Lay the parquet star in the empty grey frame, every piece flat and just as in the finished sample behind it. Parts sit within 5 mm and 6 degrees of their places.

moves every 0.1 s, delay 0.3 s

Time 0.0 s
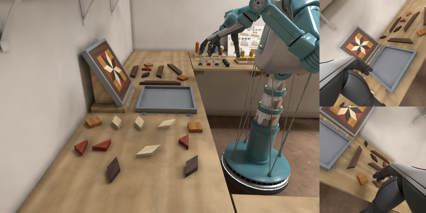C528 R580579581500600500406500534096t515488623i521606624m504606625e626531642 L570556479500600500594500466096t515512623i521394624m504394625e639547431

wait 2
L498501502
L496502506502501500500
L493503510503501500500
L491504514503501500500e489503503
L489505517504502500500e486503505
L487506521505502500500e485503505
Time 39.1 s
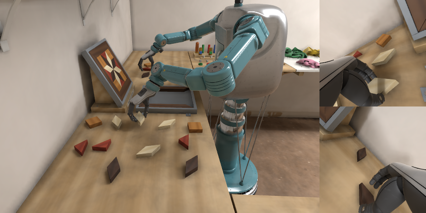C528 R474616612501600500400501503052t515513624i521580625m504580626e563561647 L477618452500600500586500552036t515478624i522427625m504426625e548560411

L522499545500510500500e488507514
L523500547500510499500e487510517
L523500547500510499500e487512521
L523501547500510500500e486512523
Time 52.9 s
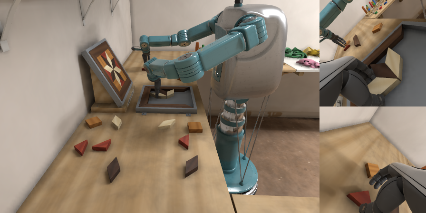C528 R472619652500600500517500599050t515515624i521579626m504579626e541565625 L496623521500600501495501400036t515479624i521429625m504429626e527559437

R501506499 Lt501500500i500501500m500501500
R501509499 Lt500501500i500499500m500499500
R500511500 Lt500501500i500498500m500498500
R500511500 Lt500502500i500498500m500497500
R500508500 Lt500503500i500497500m500497500
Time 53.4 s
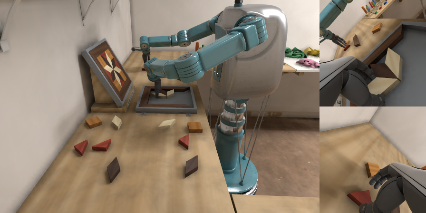C528 R472621652500600500517500599050t515515624i521579626m504579626e541565625 L496623521500600501495501400037t515480624i521428625m504428626e527559437

R500504500
Lt500501500m500498500
Li500499500
Lt500499500
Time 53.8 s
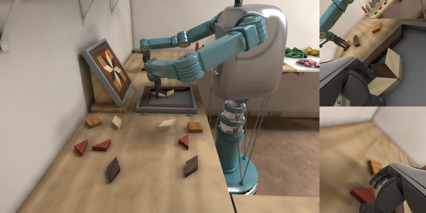C528 R472625652500600500517499599050t515515624i521579626m504579626e541567623 L496623521500600501495501400042t515483625i521426625m504425626e527559437

Rt500504500i500497500m500497500 L500499500
Rt500510500i500491500m500491500 L500494500
Rt500513500i500487500m500487500 L499487499t500502500i500497500m500498500
Rt500503499i500498499m500499499 L498480495500498500500t500504500i500496500m500496500
Rt501507499i500496499m500498499 L497476489500495500500
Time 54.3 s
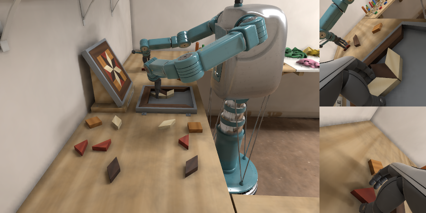C528 R472625652500600500517500599046t515516624i521578626m504578626e541567623 L496623521500600501495501400045t515483625i521424625m504423626e527559437

Rt501512497i500494498m500497498 L495482477500491500500e507485477
Rt501513497i499491498m500495499 L492490465500487500500
R500500500m500495499 L489496451500481500500
L486499441500477500500
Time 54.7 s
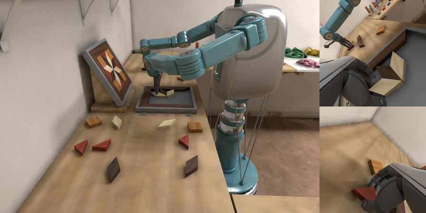C528 R472625652500600500517500599031t515525624i521570625m504572625e541567623 L495615517500600501500501400051t515486625i521420625m504420626e527555433

L485500437500475500500
R500499500t500510498m501495499 L485500437500475500500e531490466
R500495500 L485500438500475499500e529488471
R500489500 L485500437499475499500e527489476
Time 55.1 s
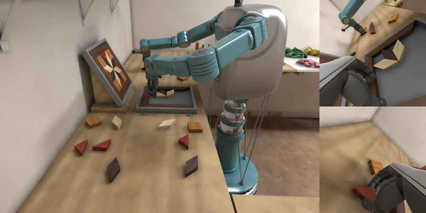C528 R472625652500600500517500599029t515526624i521569625m503571625e541567623 L490613496500600501529501404052t515487625i521420625m504419626e536551418

R501482497499497500500 L485501437499475500500e527491479
R502477493499494500500 L485500437500475500500e524491483
R505478485500489500500 L486500437500475500500
R508482478499483500500e519501521 L485500437499475500500
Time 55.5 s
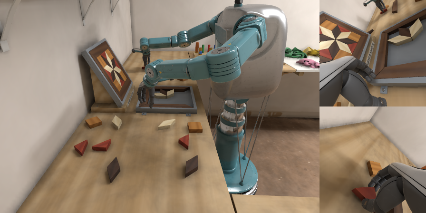C528 R472622652500600500516500599029t515526624i521569625m504571625e541566624 L483613469500600501562500421052t515487625i521420625m504419626e548546405

R511490470499476500500e523504523 L485501437499476500500
R513496463499471499500 L485500438500475500500
R513500459498468499500 L485500437499475500500
R513500460498468499500 L485500437499475500500
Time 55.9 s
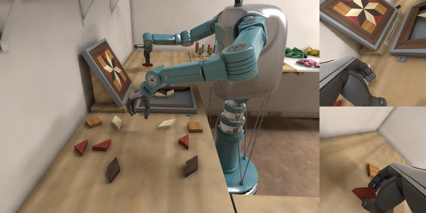C528 R474613645499600499496501600029t515526624i521569625m504571625e547566631 L477613442500600501586500449052t515487625i521420625m504419626e558543399

R513501460498468499500 L485500437499475500500
R513501460498468499500 L485500437499475500500
R513500460498468499500 L485500437499475501500
R513500460499469499500e509495509 L485501439499476501500
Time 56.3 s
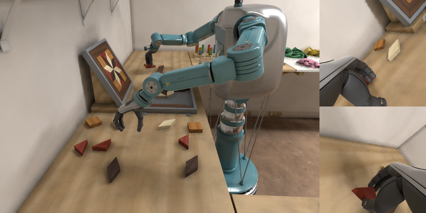C528 R480613628501600498452502588029t515526624i521569625m504571625e556568639 L470613415500600501599500484052t515487625i521420625m504419626e561542397

R513500460499469498500 L487507447500478500500
R512500460499469498500 L488513458500480500500
R512500460499468499500 L492516471499485500500e481507513
R513500459499468499500 L495513483499490500500
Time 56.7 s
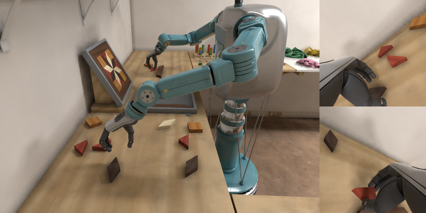C528 R486613611503600498418504557029t515526624i521569625m504571625e562568643 L464613389500600500598500519052t515487625i521420625m504419626e558544399

R513500460499469498500 L497507492499495500500
R513500460499469498500
R513500459499468498500
R513500459499468499500
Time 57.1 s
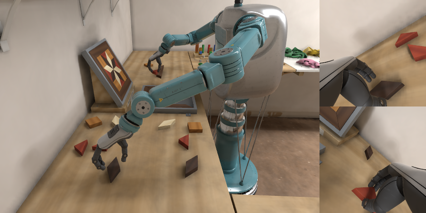C528 R491613593506600500401506513029t515526624i521569625m504571625e563567644 L462619378500600501592500539052t515487625i521420625m504419626e550547404

R513499460500469499500
R513500460500469499500
R513500460500469499500
R513500459501468498500
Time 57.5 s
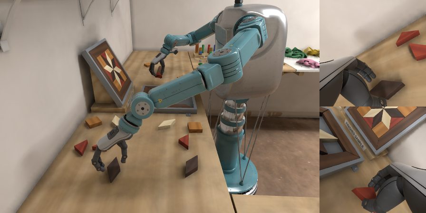C528 R497613576508600503406508467029t515526624i521569625m504571625e560568642 L461619377500600500592500539052t515487625i521420625m504419626e550548405

R513500459501468499500e478499481
R513500460501468499500
R514500460501469499500
R514500461501469499500
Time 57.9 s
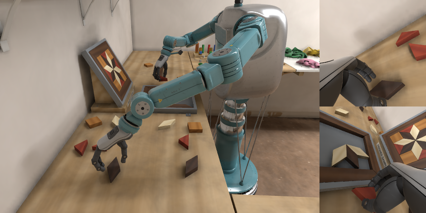C528 R502613559507599508431511428029t515526624i521569625m504571625e553569636 L461619377500600500592500539052t515487625i521420625m504419626e549548405

R512502466500471500500
R509504472500475500500
R506506481500481500500
R504507488501487500500
